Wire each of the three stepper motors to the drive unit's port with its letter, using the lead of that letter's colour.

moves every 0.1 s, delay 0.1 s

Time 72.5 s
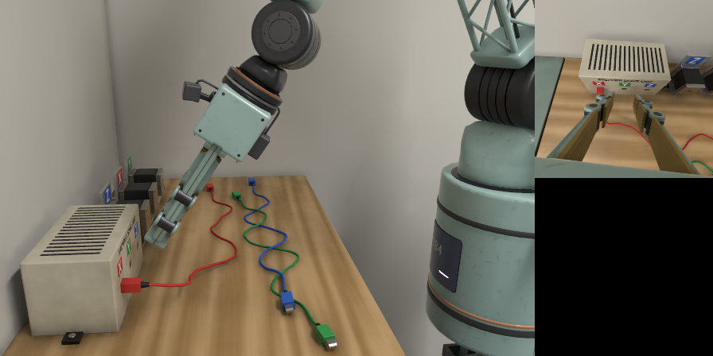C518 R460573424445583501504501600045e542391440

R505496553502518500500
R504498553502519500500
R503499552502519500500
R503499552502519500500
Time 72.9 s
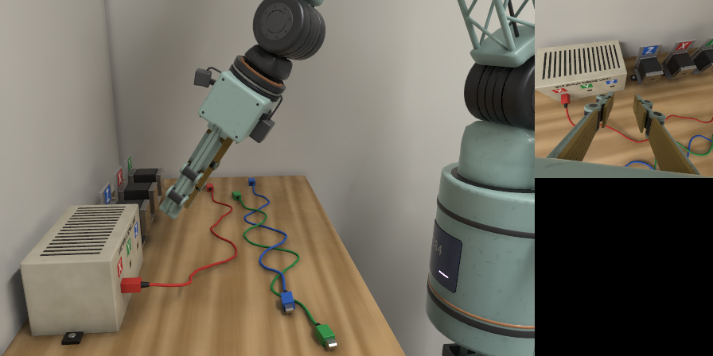C518 R462570446447583514528502596045e543388449

R502500551502519500500
R501501550502520500500
R501502550502520500500
R501504549503519500500
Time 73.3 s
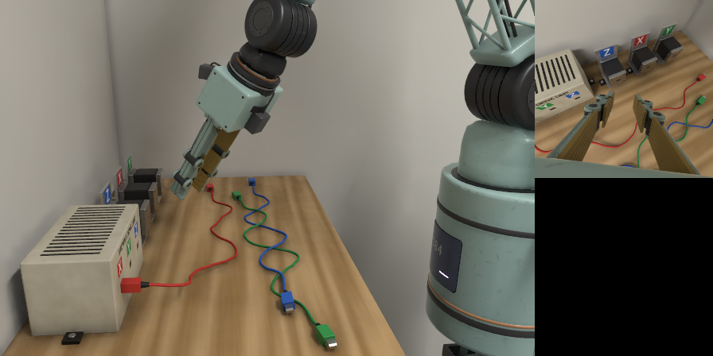C518 R464570467452584527552502585045e541388456

R501504548503518500500
R501504546502518500500
R501503536502514500500
R500502518502507500500
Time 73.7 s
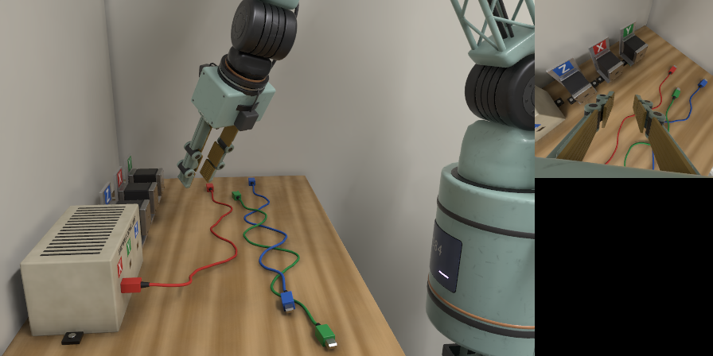C518 R464571487461583539572501569045e536390462

hold
hold
hold
hold
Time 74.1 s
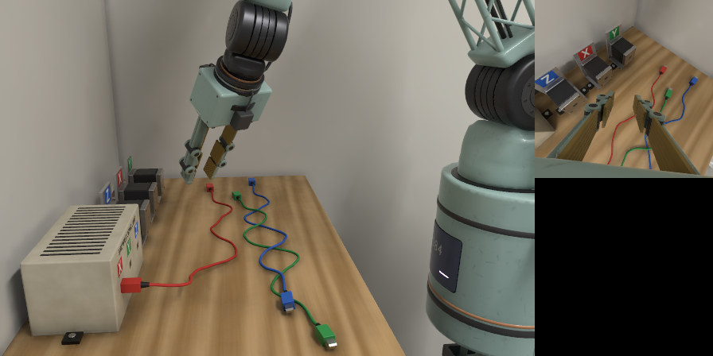C518 R464572492464583543576500565045e535391464

R500501518500505500500
R500502537500509500500
R500502551500513500500
R501502554501516501500
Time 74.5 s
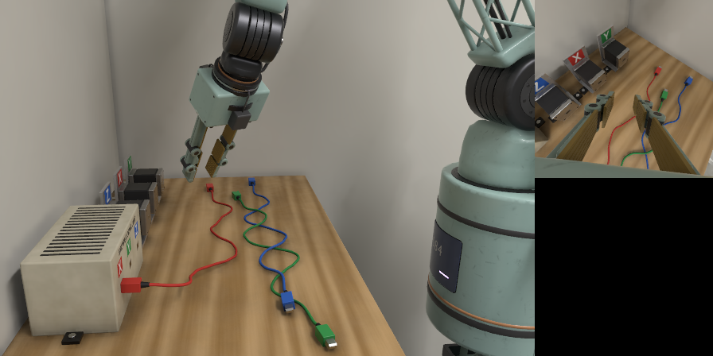C518 R464572499467583545580500559045e533391467

R501505556501518501500
R500510556501518500500
R499516553502517500500
R497523548502516500500
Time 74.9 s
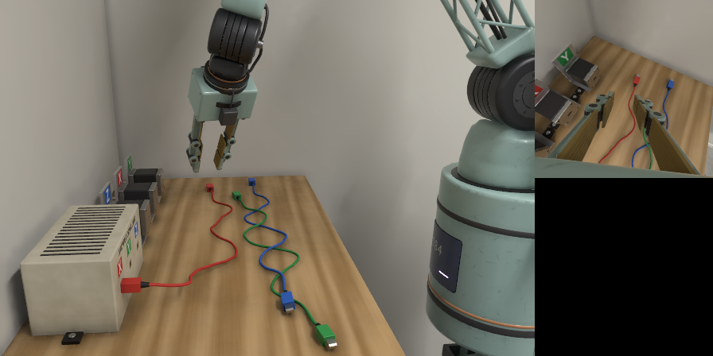C518 R465575522478583551592500538045e527395480

R497527537502512500500
R497524525502507500500
R498514512
R499505503
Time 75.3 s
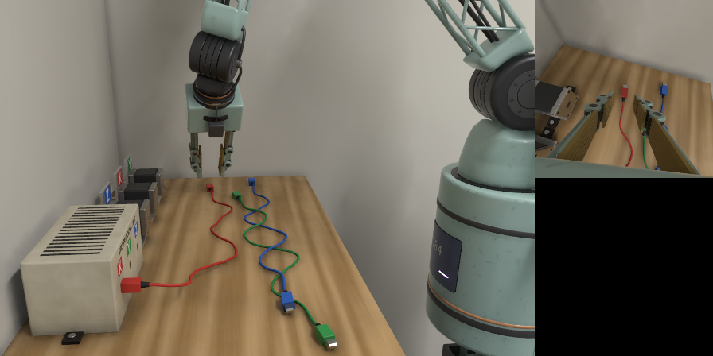C518 R464585539489583555598499521045e515404489

R501500499501500501500
R500500499
hold
R500501501500500500485
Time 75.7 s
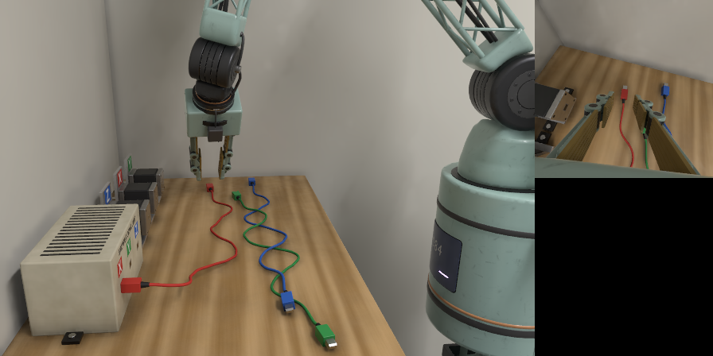C518 R464586539488582556598500521045e514405489

R499509506
R498517511500499500500
R497521513
R498518512
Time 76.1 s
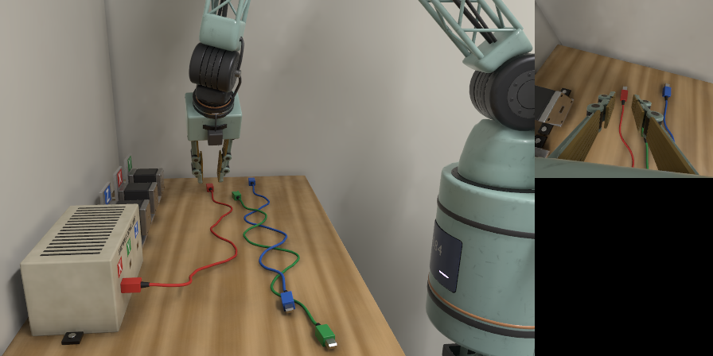C518 R463590542488582556598499521032e511408491

R498513509
R498509506
R499505503
hold
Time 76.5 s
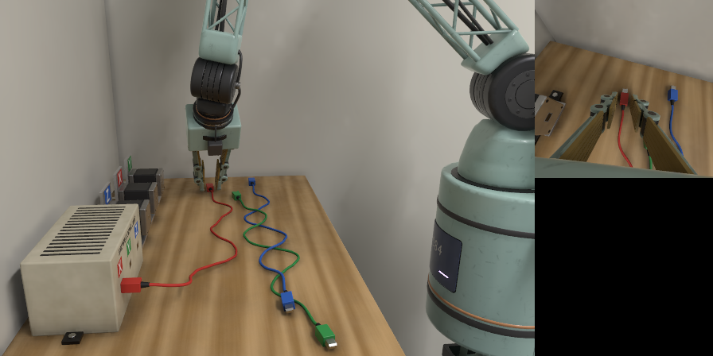C518 R463596546488582556598499521030e506413495

hold
R500499500500500500470
hold
hold
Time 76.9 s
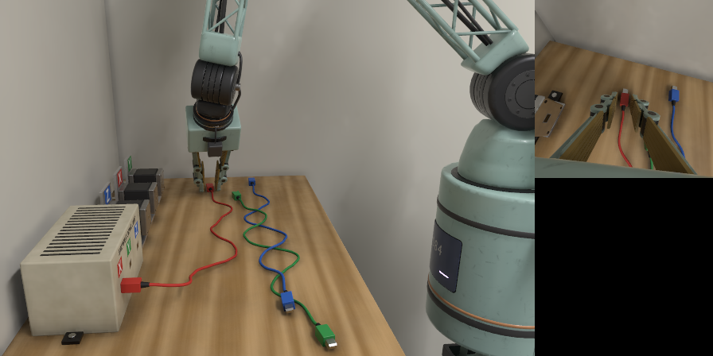C518 R462596546488582556598500522030e506413495

hold
hold
hold
hold
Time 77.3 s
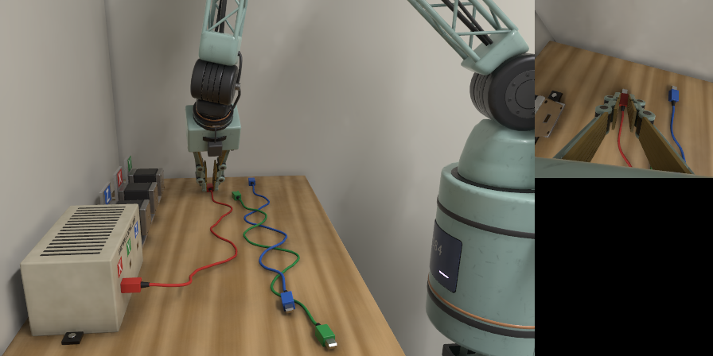C518 R462596546488582556598500522017e506413495

hold
R500488497500495500500
R500476493500490500500
R502472487499486501500
R500478485499483500500
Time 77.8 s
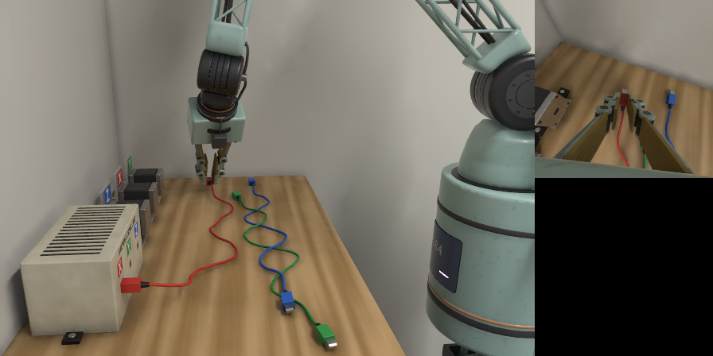C518 R462589544482582554595500531017e510409494

R500483482500481500500
R500486480500481500500
R500489480500481500500
R500492480499481500500
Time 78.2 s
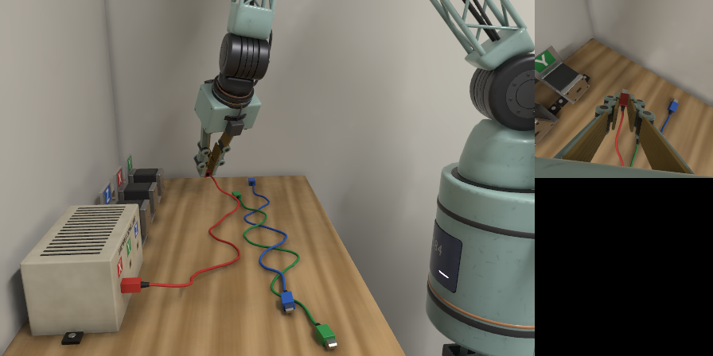C518 R462582536468582548583500556017e520400492

R500493479499480500500
R499495479499480499500
R498496479499481499500
R498497480498481500500
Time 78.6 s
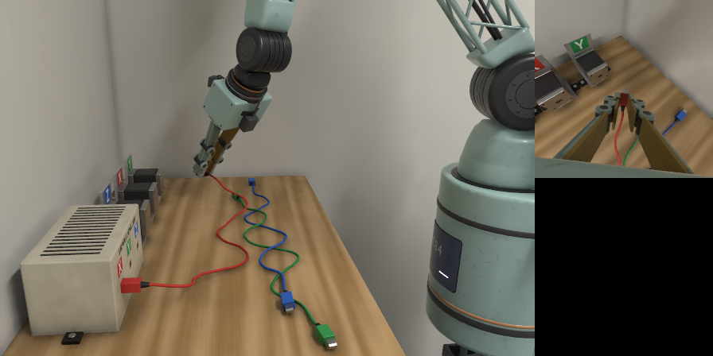C518 R462580527457582537564499577017e526396492

R498498479498480500500
R498499479498480500500
R497500478499480500500
R496501478499480500500
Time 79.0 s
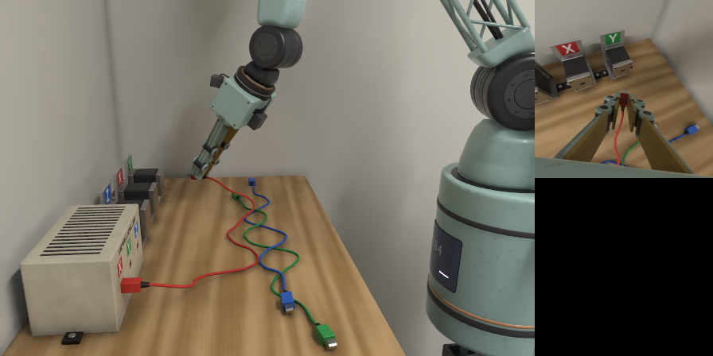C518 R461579518449582524540499592017e529394494

R495502478498480500500
R494503478498480500500
R491506477498480500500
R488509477498481500500
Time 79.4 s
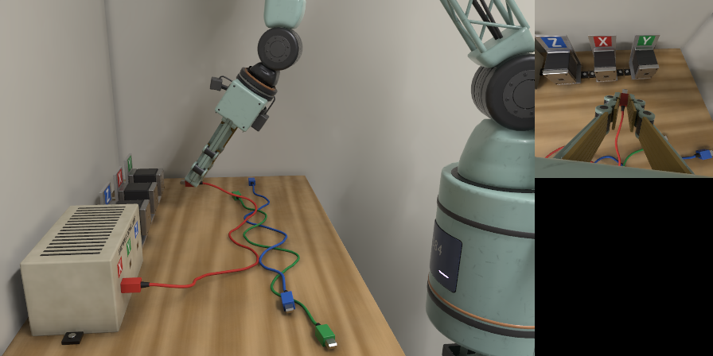C518 R460580508444583508512499599017e529394497

R485512482499484500500
R484513487499488500500
R489509493
R496504499499498501500
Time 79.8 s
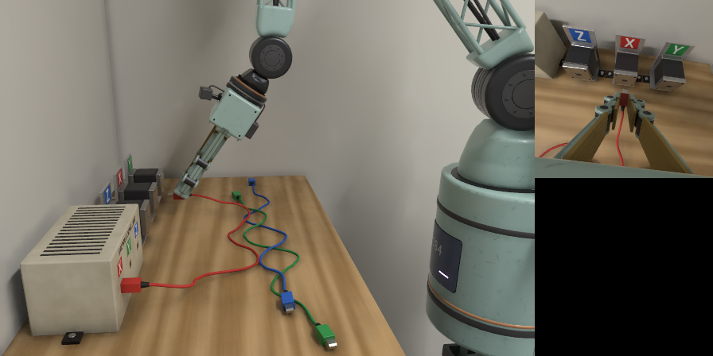C518 R454585501445583496492499600017e524398500

R500500501
hold
hold
hold
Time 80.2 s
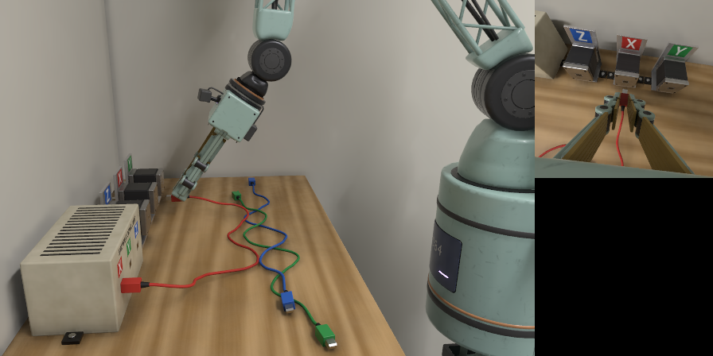C518 R453585501444583495491500600017e523399501

R495500499
R491499497
R489500497
R489499498
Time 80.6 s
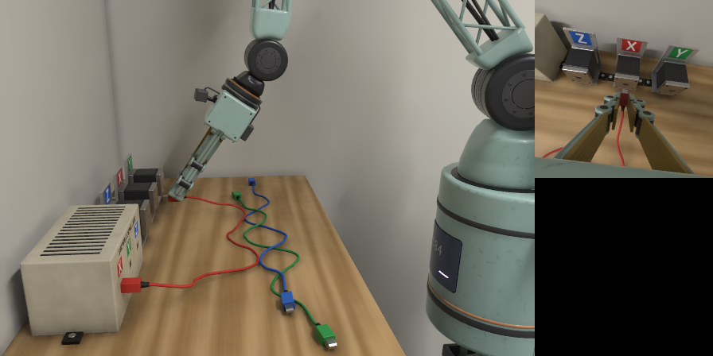C518 R451585500444583495491500600017e522400500

R490500499
R491500500
R491500500
R490500499
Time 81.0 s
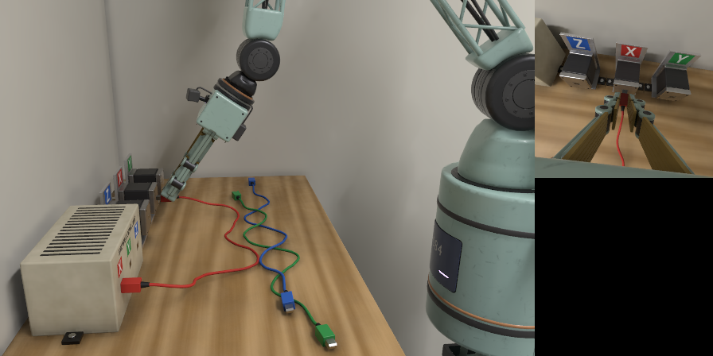C518 R447585500444583495491500600017e521400499

R488500499
R488500499
R487500499
hold
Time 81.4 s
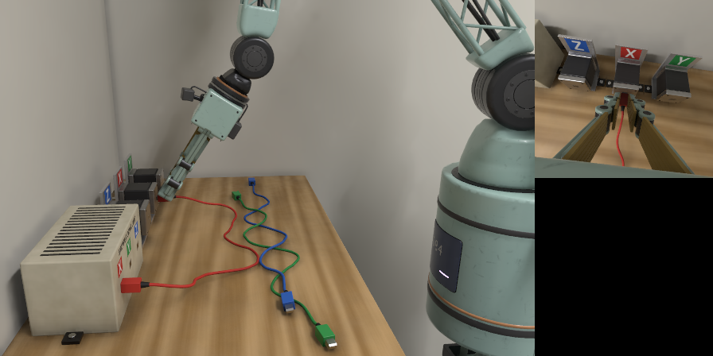C518 R445585500446584496492500600017e521400498

hold
hold
R495500500
R498500500
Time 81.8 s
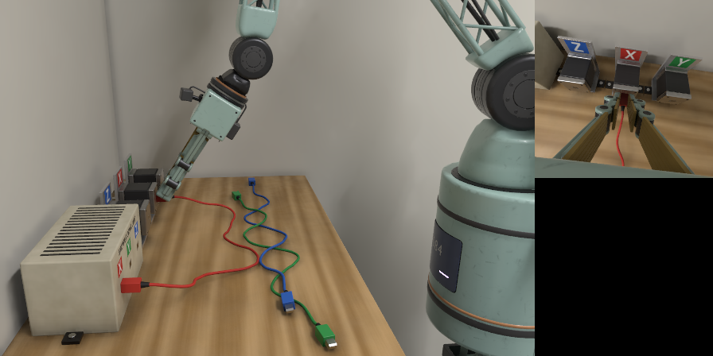C518 R445585500445584496492500600017e521400498

R500500500
R502500500
hold
hold
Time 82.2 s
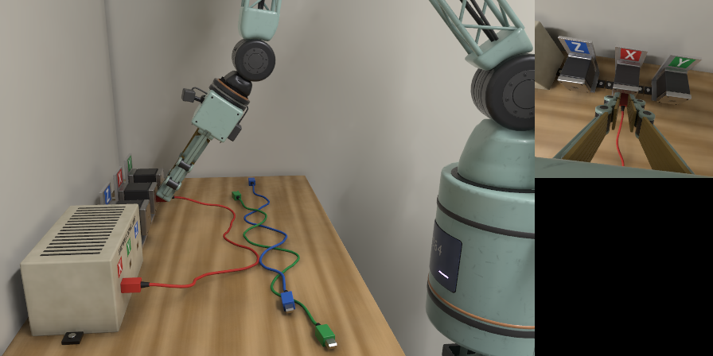C518 R445585500444583495491500600017e521401499

R500500500
hold
hold
hold
R500500500500500500518
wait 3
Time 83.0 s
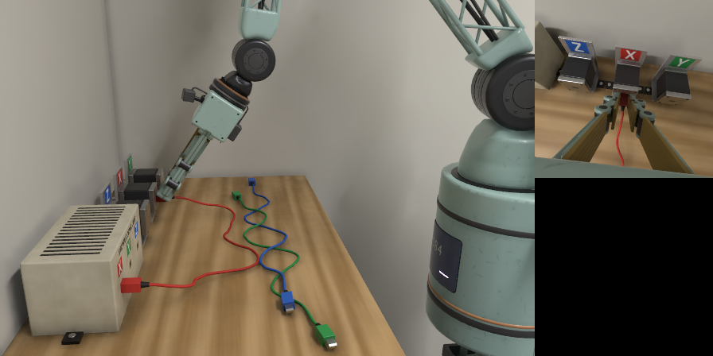C518 R445585500444583495491500600025e520401499

hold
hold
R504496501500501500510
R511486502500504500500
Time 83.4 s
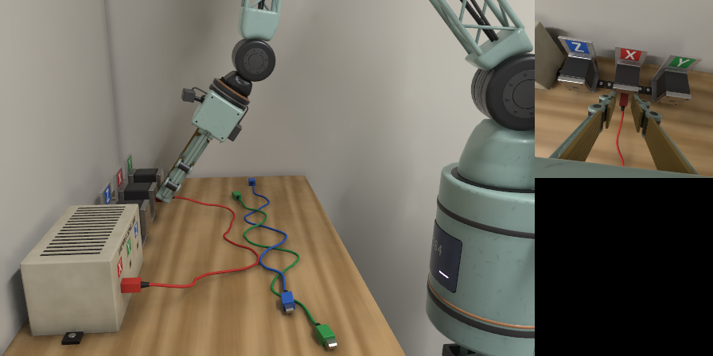C518 R445585500444583495491500600038e520401499

R518477503500508500500
R520478505500513500500
R520483506500517499500
R520487507500519499500
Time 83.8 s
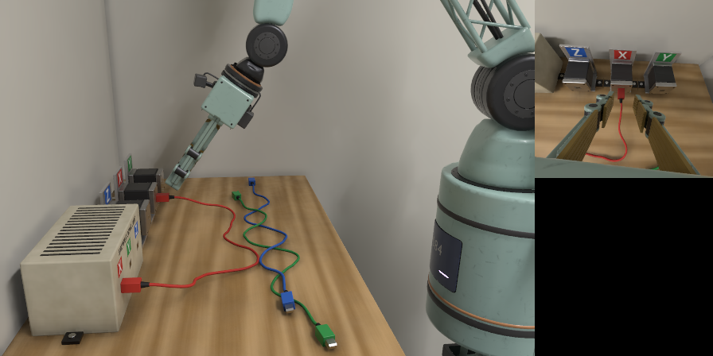C518 R452577502443582503506500600045e529394496

R521489507501519499500
R519493508501518499500
R520495509501519499500
R520497510501519499500
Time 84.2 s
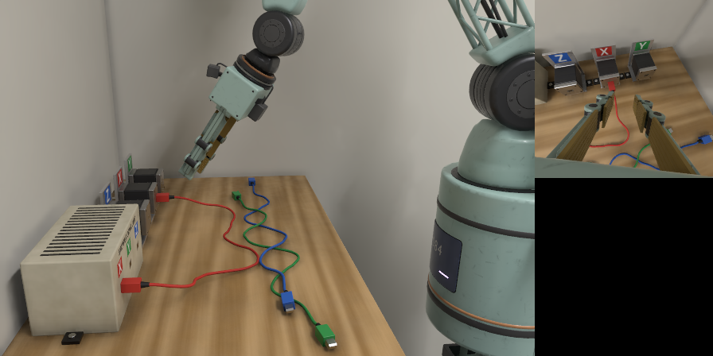C518 R461573505447583517532501595045e536389489

R519498510501519499500
R519501510501519499500
R519502510501519499500
R519504510501519499500
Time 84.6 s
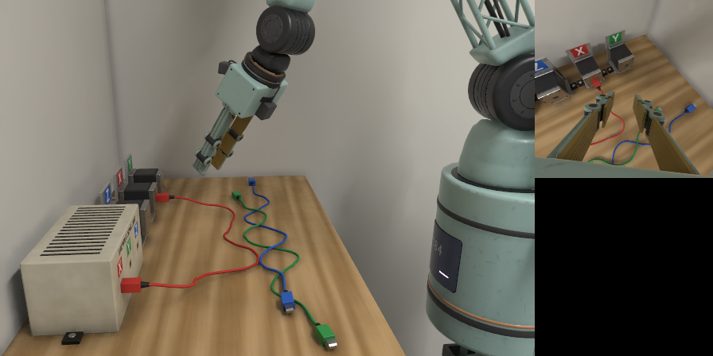C518 R469572509453583530556501583045e539387483

R518506511501519499500
R518508512501519499500
R517509513501519499500
R517511513501519499500
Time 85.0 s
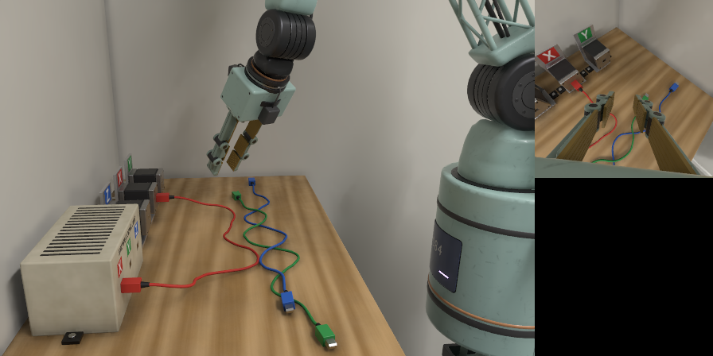C518 R477574514463583542576501565045e536388479

R515514514500519498500
R513518515500519498500
R510520516501517499500
R506521514501513499500
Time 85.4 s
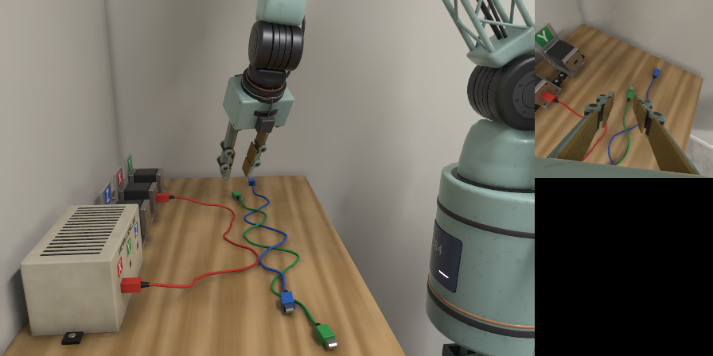C518 R483580520477584549591501542045e530393479

R502518511501509500500
R500510506
R500503502500501500500
hold
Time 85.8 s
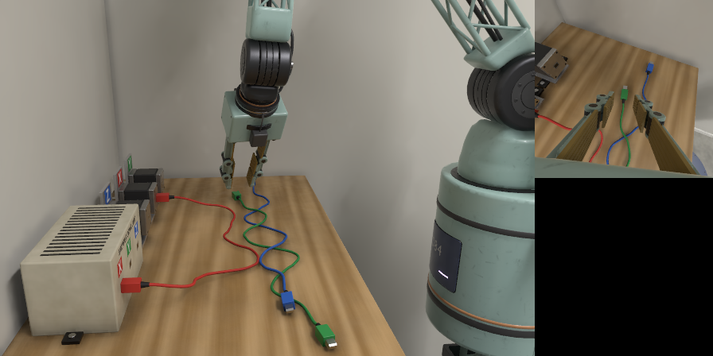C518 R484586524482583553595500532045e520399480

R500500500
R499504501500500500485
R498511507
R496518512
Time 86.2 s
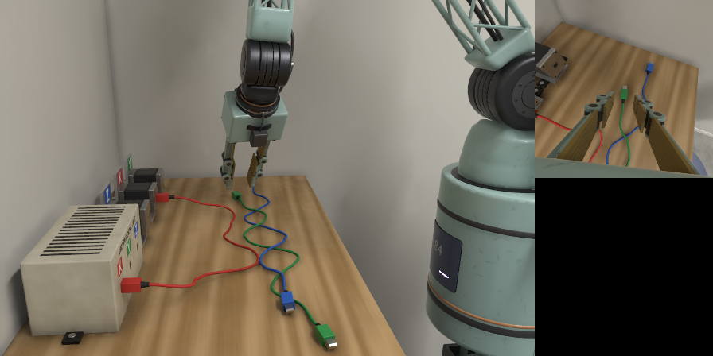C518 R484587524482583552595500532045e520400480

R496520513
R496517510500500500500
R497513508
R498509505
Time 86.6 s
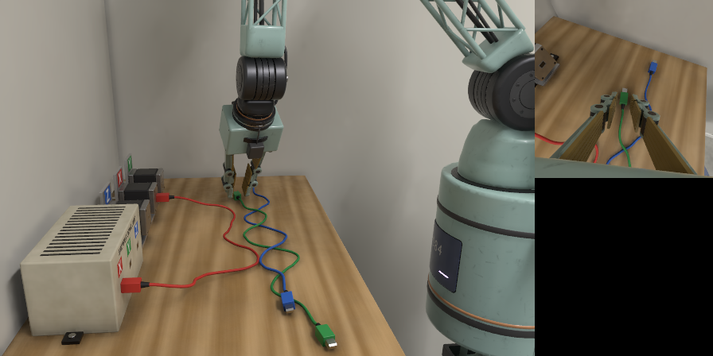C518 R482595530483584552595500531030e512406484

hold
hold
hold
R500500500500500500470
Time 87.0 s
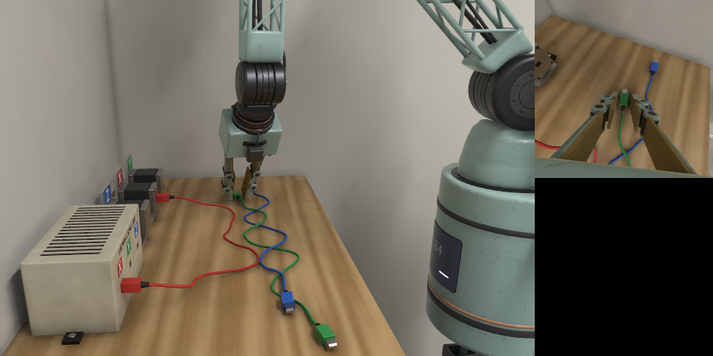C518 R482596530483584552595500531030e510408486

hold
hold
hold
hold
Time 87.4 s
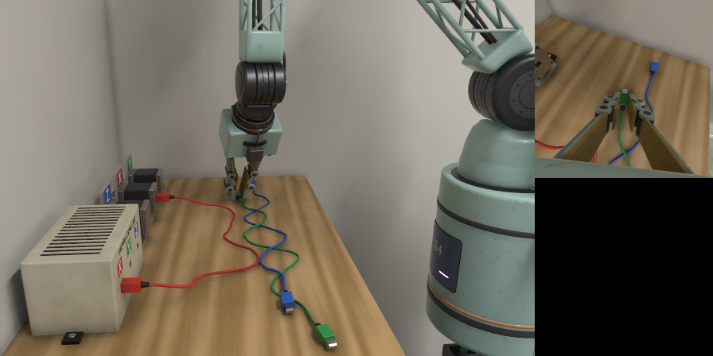C518 R482596530483584552595500531017e510408486

hold
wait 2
R499489500500495500500
R497479500500489500500
R496475500500484500500
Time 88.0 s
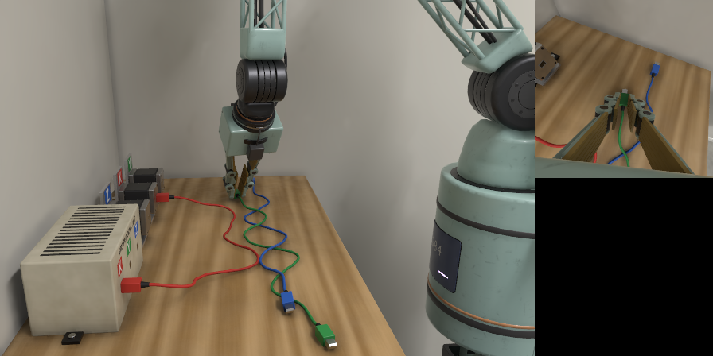C518 R481594530481583552593499536017e511407486

R494479501500482501500
R491482501500481500500
R489484500500480500500
R487488501499480500500
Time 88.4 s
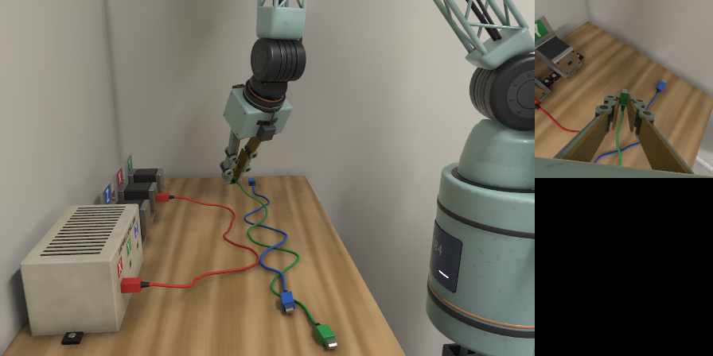C518 R478585531468583545580499560017e522398490

R486490501499481501500
R485492500499481501500
R484495500499480501500
R483497500499480501500
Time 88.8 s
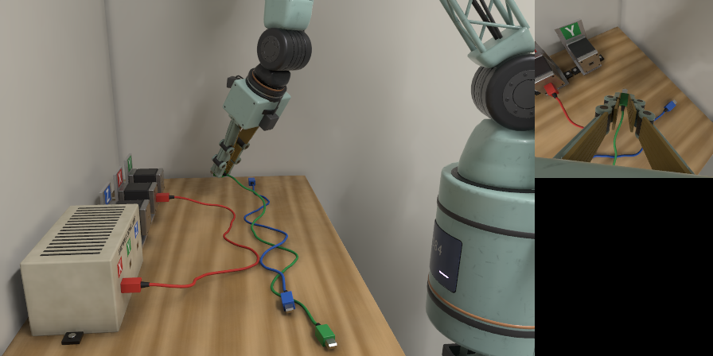C518 R472581531457584534560499580017e529394497

R483498500499480501500
R483500500499480501500
R483501501499480501500
R481503500499480501500
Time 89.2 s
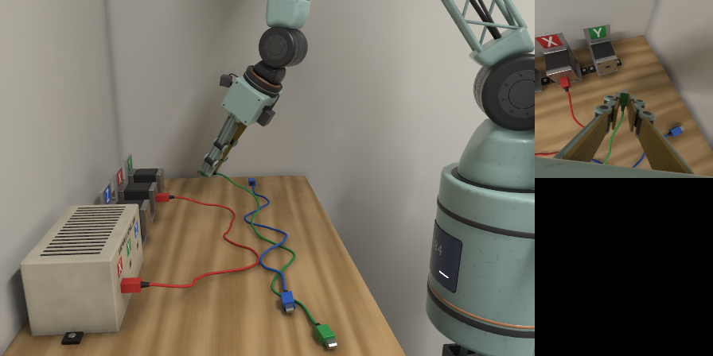C518 R465580531449584520535499594017e531394506

R481504499499480500500
R480505499499480501500
R481507500499481501500
R480509500499484501500
